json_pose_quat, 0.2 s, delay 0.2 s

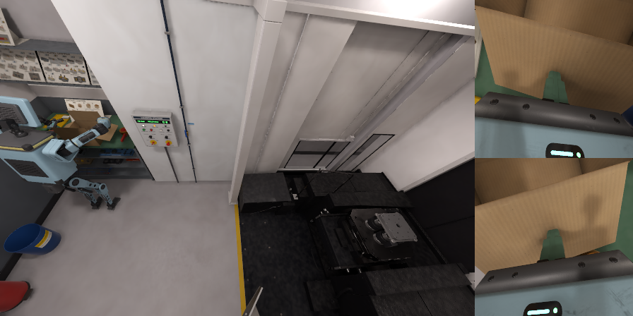R 573 -188 980, 15 39 -91, 98 5 19, 0. L 504 300 976, 26 -32 -91, -96 -22 -19, 0. Base. Camera -857 -1748 2476, 63 -5 -78, 5 -99 11
{"right": {"position": [0.573, -0.188, 0.980], "rotation": [0.077, -0.658, -0.721, -0.201], "gripper": 0.000}, "left": {"position": [0.504, 0.300, 0.976], "rotation": [0.043, 0.753, -0.623, 0.208], "gripper": 0.000}, "base": [0.000, 0.000, 0.000]}

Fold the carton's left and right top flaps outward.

{"right": {"position": [0.574, -0.187, 1.003], "rotation": [0.100, -0.653, -0.717, -0.221]}, "left": {"position": [0.504, 0.301, 0.999], "rotation": [0.063, 0.750, -0.616, 0.231]}}
